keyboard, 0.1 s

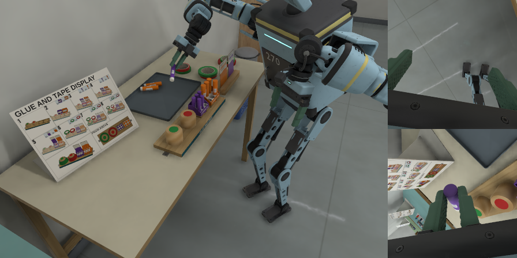R -102 589 1163, -58 74 -35, 71 66 23, 17. L 276 548 735, -18 98 -10, -35 3 93, 110. Base. Camera 833, -2 64 77, 100 3 0

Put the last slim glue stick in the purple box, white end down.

R> d7 s7 i3 q3 j2 x4
